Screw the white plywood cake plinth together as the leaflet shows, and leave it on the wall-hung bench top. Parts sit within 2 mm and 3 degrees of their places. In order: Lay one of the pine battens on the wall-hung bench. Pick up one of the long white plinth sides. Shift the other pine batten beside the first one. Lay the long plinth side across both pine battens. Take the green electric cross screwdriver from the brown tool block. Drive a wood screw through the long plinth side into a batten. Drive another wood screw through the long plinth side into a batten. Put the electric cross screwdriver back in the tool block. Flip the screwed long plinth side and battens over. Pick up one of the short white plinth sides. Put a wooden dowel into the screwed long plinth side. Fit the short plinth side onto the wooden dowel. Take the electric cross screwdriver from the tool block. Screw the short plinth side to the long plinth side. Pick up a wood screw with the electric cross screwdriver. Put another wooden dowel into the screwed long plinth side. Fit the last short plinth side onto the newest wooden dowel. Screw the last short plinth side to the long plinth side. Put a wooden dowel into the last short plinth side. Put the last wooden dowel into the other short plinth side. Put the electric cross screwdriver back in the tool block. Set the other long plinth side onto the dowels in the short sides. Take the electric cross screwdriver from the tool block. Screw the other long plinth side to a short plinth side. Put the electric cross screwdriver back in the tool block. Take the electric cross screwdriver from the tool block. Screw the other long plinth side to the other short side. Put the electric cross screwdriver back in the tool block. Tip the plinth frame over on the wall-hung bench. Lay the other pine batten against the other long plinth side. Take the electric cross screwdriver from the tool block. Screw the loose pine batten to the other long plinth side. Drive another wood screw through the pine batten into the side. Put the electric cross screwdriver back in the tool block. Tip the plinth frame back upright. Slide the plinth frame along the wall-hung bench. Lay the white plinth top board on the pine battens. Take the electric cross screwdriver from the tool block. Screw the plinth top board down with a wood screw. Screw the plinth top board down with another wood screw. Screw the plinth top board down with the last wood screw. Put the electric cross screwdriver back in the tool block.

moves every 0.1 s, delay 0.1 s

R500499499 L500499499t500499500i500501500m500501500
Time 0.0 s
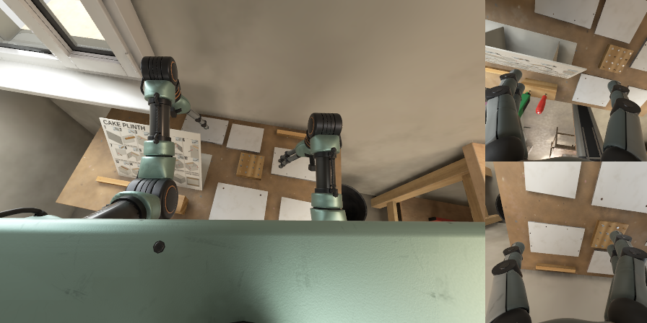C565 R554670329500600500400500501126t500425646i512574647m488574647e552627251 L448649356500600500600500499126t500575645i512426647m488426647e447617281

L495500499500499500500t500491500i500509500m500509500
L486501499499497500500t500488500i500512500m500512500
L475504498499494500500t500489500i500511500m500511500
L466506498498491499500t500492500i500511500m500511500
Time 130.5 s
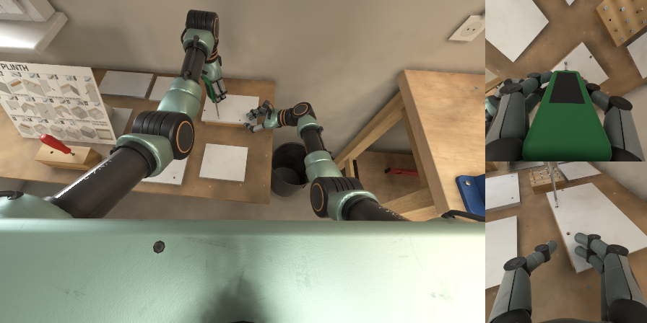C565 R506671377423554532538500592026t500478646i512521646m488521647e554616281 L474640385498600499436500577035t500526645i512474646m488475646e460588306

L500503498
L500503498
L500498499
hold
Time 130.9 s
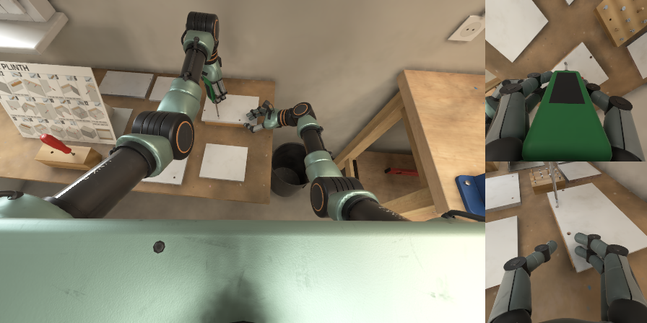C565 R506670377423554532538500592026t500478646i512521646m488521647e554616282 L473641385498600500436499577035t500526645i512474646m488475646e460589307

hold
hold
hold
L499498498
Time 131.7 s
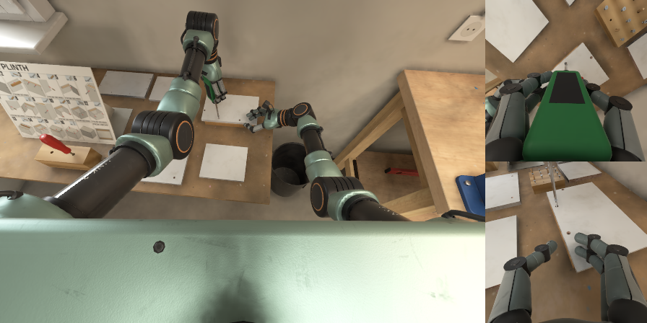C565 R506671377423554532538500592026t500478646i512521646m488521647e554616282 L473641385499600499436500577035t500526645i512474646m488475646e460588307

R500506498
R500508497
R500508497m500502501 L500498499
R500509496
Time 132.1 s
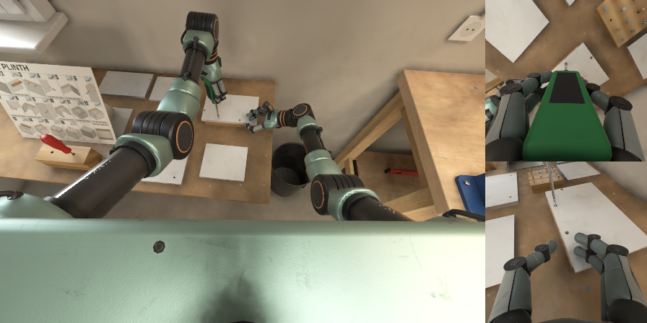C565 R506672378422553533539498592025t500478646i512521646m488519646e555615283 L473641385499600499436500577035t500526645i512474646m488475646e459589307

hold
R500510496m500504502
hold
Rm500505503
R500509495m500506503
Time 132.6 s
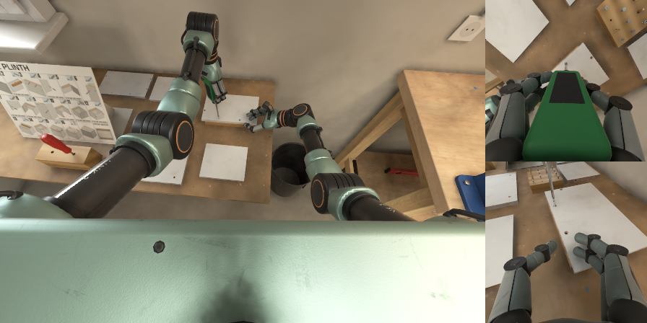C565 R506672379422553534539498592025t500478646i512521646m488518645e555615284 L473641385498600499436499577035t500526645i512474646m488475646e460588307

Rm500507503
Rm500508504
hold
Rm500509504
hold
Rm500510504 L500501500m500537480
L500503500
Rm500510504 L499506500
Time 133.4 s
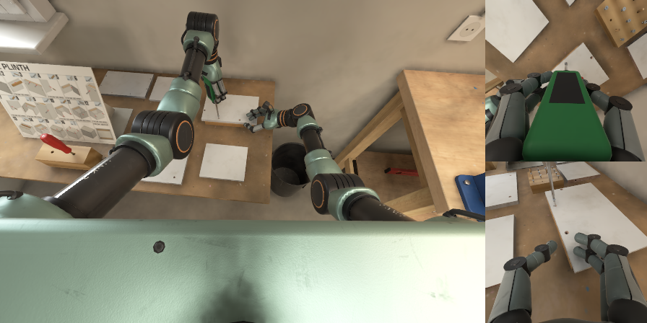C565 R506672379422553534539498592025t500478646i512521646m488519646e555615284 L473641385498600500436499577035t500526645i512474646m488475646e460588308

Rm500511504 L499507500
hold
Rm500510503
L499507500
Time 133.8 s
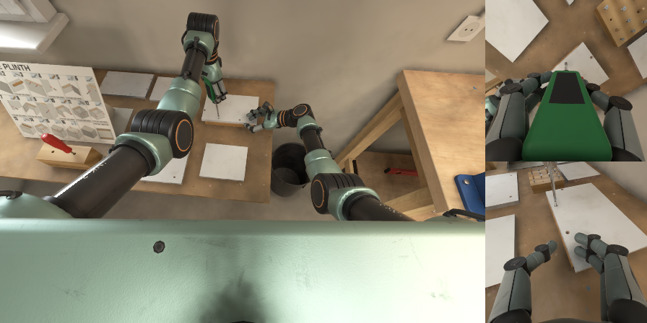C565 R506672379422553534539498592026t500478646i512521646m488520647e555615285 L473641386498600500436499577035t500526645i512474646m488475646e459588309

Rm500511503 L499508499
hold
L499507500
L499507500
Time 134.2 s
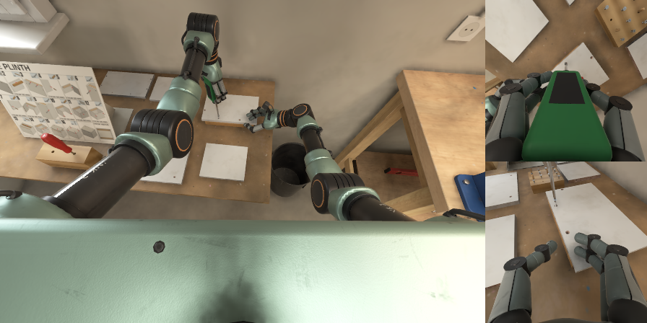C565 R506672379422553534539498592026t500478646i512521646m488520647e555615285 L473641386498600500436499577035t500526645i512474646m488475646e459588309

Rm500512503
hold
L499507500500500500500
hold
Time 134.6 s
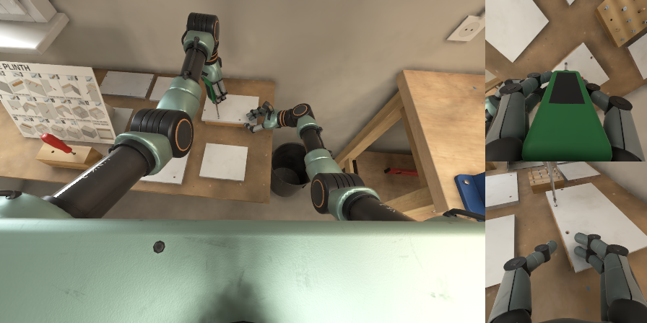C565 R506672379422553534539498592026t500478646i512521646m488520646e555615285 L473641386498600500436499577035t500526645i512474646m488475646e459588309

Rm500513503
hold
hold
hold
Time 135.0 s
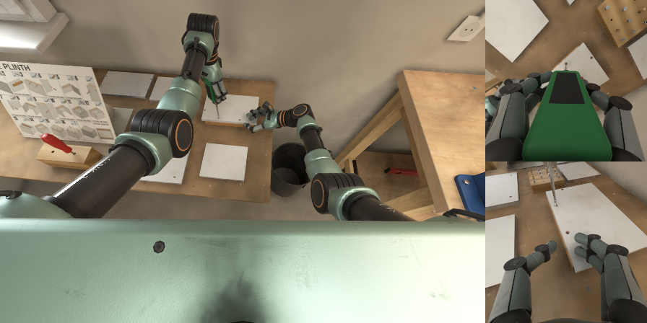C565 R506672379422553534539498592026t500478646i512521646m488520646e555615285 L473641386498600500436499577035t500526645i512474646m488475646e459588309

hold
Rm500513503
L499508500
L499511500
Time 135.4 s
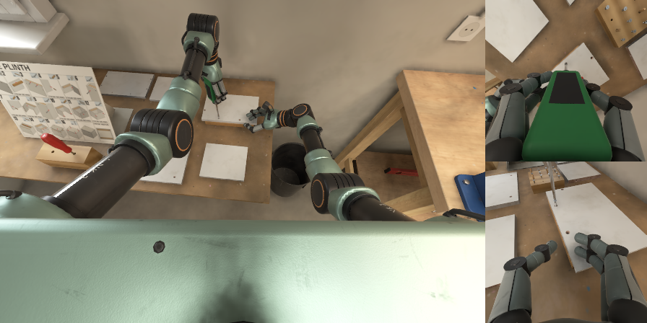C565 R506672379422553534539498592026t500478646i512521646m488520646e555615285 L473642386498600500436499577035t500526645i512474646m488475646e459588309

Rm500513504 L499514500
L499517500
L499519500t500457474i500534485m500535485
R500511500 L499521499
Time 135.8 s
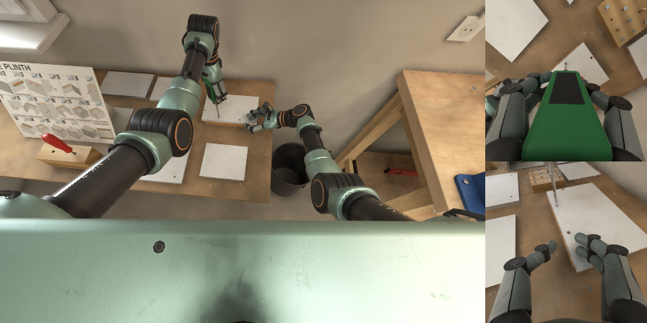C565 R506672379422553534538498592027t500478646i512521646m488522647e555615286 L473642387498600500436499576035t500526645i512474646m488474646e459587310

L499522499
L499523500
Rm500510503 L499524500
L499524500
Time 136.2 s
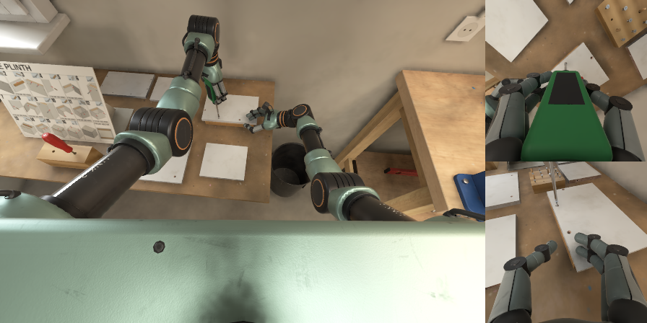C564 R506672380422553534538498592027t500478646i512521646m488523647e554615286 L473642387498600501435498576035t500526645i512473646m488474646e459587311

L499524499
R500512501m500509503 L499525499
hold
Rm500509502 L499525500
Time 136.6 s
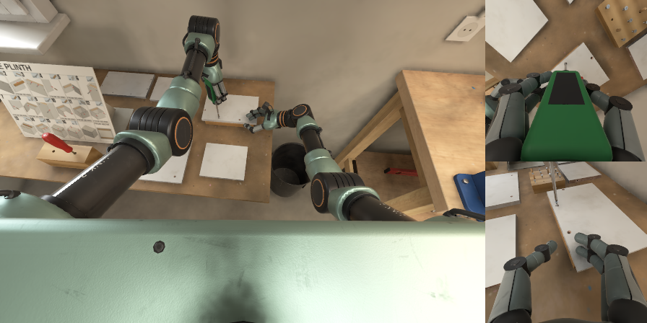C564 R506672380422553534538497592027t500478646i512521646m488523647e554615287 L473643388498600501435498576035t500526645i512473646m488474646e459587311

Rm500508502
L499525499
L499525499
L499525499
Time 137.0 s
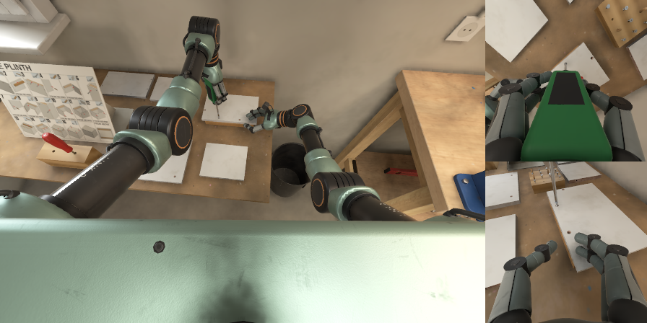C564 R506672380422553534539497592027t500478646i512521646m488522647e554615287 L473643388498600501435498576035t500526645i512473646m488474646e459587311

Rm500508503
Rm500507503 L499525499
L499525500
L499526499
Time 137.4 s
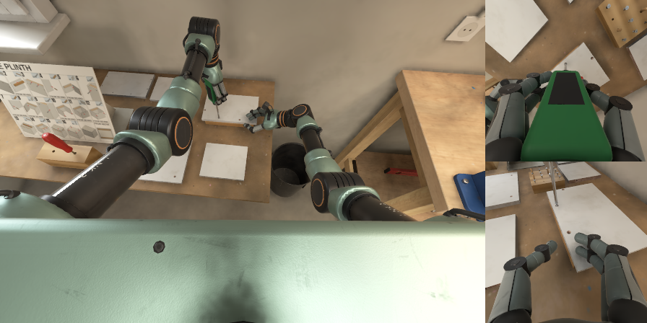C564 R506672380422553534539497592027t500478646i512521646m488522647e554615287 L473644388498600501435498576035t500526645i512473646m488474646e459587311

R500512500m500507502
hold
hold
Rm500506502 L499525499
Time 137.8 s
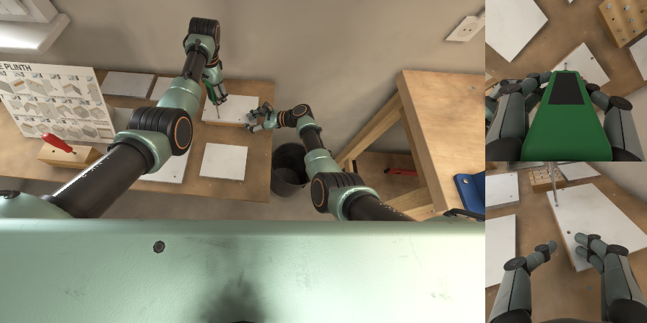C564 R506672380422553534539497592027t500478646i512521646m488522647e554615287 L473644388498600501435498576035t500526645i512473646m488474646e459587311

L499525499
L499525499
L499525499
L499525499
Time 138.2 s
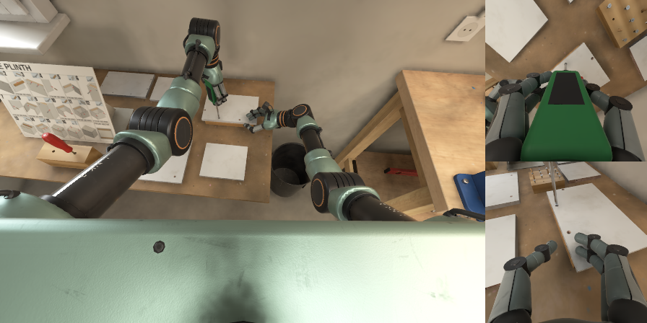C564 R506672380422553534539497592027t500478646i512521646m488522647e554615287 L473644388498600501435498576035t500526645i512473646m488474646e459587311

R500513500 L499525499
Rm500505502 L499525499
L499525500
L499526500
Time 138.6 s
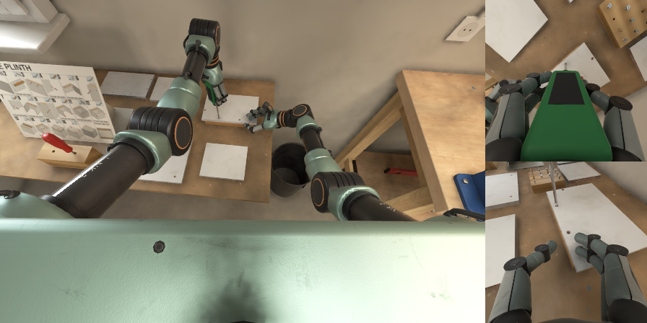C564 R506672380422553534539497592027t500478646i512521646m488522647e554615287 L473645388498600501435498576035t500526645i512473646m488474646e459587311

hold
hold
hold
Rm500505502 L499525499
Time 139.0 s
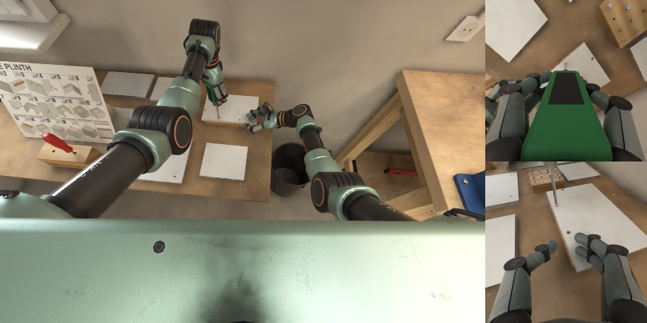C564 R506672380422553534539497592026t500478646i512521646m488522647e554615287 L473645388498600500435498576035t500526645i512473646m488474646e459586311

L499525499
L499525499
L499526499
hold
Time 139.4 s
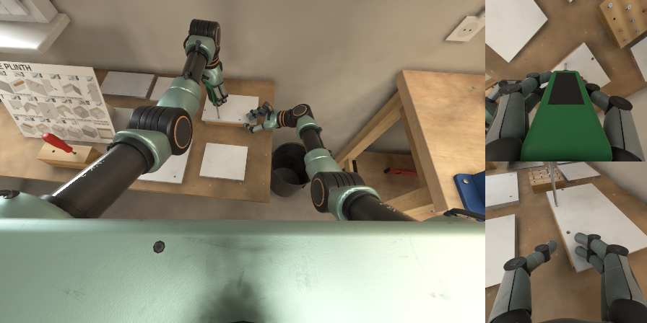C564 R506672380422553534539497592026t500478646i512521646m488521647e554615287 L473645388498600500435498576035t500526645i512473646m488474646e459587311

hold
hold
Rm500505502 L499526499
hold
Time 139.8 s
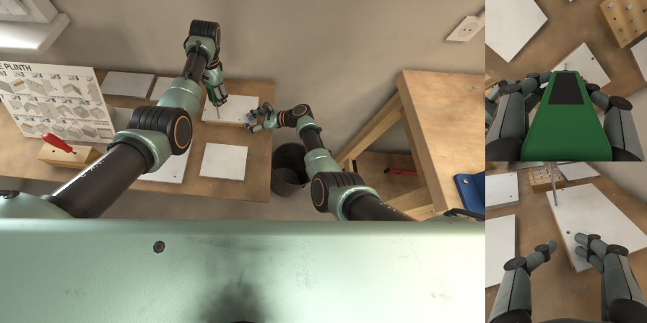C564 R506672380422553534539497592026t500478646i512521646m488521646e554615287 L473646388498600500435498576035t500526645i512473646m488474646e459587311

L499526499
hold
Rm500504502
hold
hold
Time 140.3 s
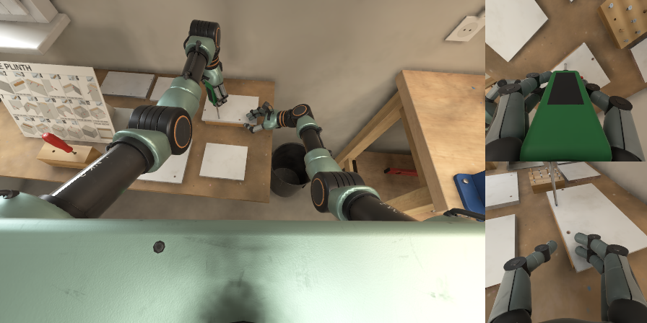C564 R506672380422553534539497592026t500478646i512521646m488522647e554615287 L473646388498600500434498575035t500525645i512473646m488474646e459586311

R500505502498500500500
R500506500497500499500
R500504500
R500501500
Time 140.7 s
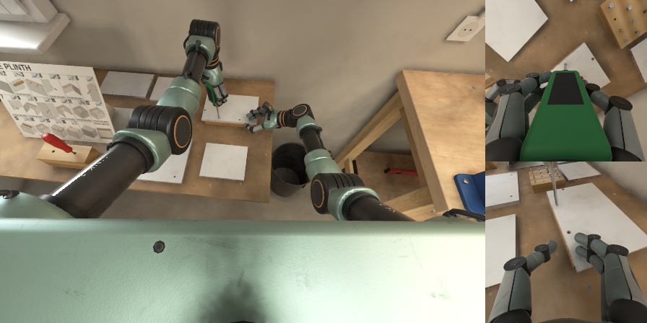C565 R506672379423554534539498592027t500478646i512521646m488522647e554615286 L473645388498600500434499575035t500525644i512473646m488474646e459586311

R500499501498500500500m500502501
R499497503m500499500
Rm500497499
Rm500496498
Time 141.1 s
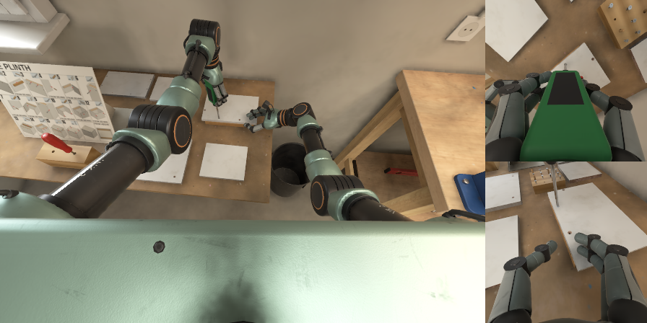C565 R506670379423554533539499592028t500478646i512521646m488524648e554616285 L473645387498600500434499575035t500525644i512473646m488474646e459586311

hold
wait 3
R499503504
R499505505
hold
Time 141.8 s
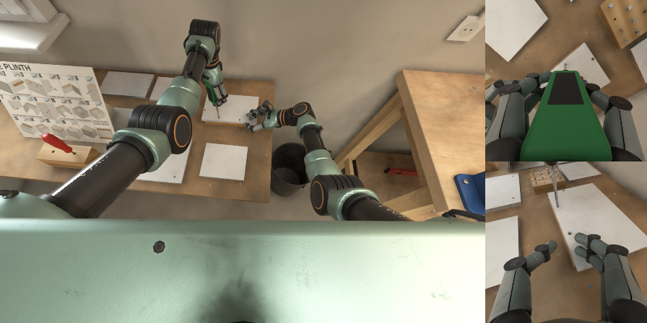C565 R506671379423554533539499592026t500478646i512521646m488521647e554615285 L473646387498600500434499575035t500525644i512473646m488474646e459586311

hold
R500502503
hold
hold
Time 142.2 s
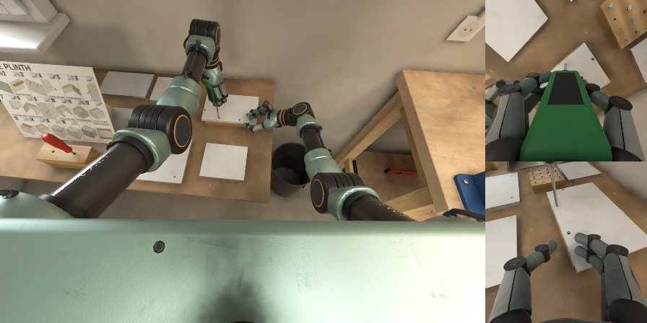C565 R506671379423554533539499592026t500478646i512521646m488521647e554615286 L473646387498600500434499575035t500525644i512473646m488474646e459586311

R499500503 L499522497
R499497503 L499517497
R499493502 L499508496
R499489501 L499496495
R500487500 L499487495
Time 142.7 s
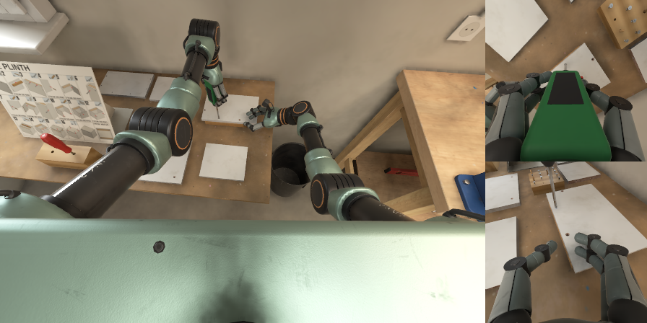C565 R506669379423554533539500592026t500478646i512521646m488521647e554615284 L473645386498600499434499575035t500526645i512473646m488474646e459588308

R500487497 L499480496
R500489496 L500479496502501500500
R499493497 L500485497
R500496499 L500492498
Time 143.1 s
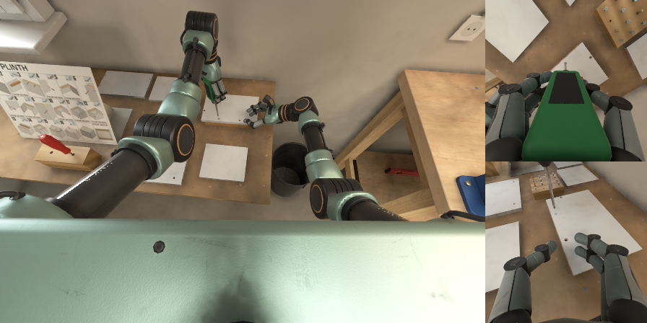C565 R506664378423555533539500592026t500478646i512521646m488521647e554616280 L473639384498600501436499577035t500526645i512473646m488474646e460590305

R500499500
hold
hold
hold
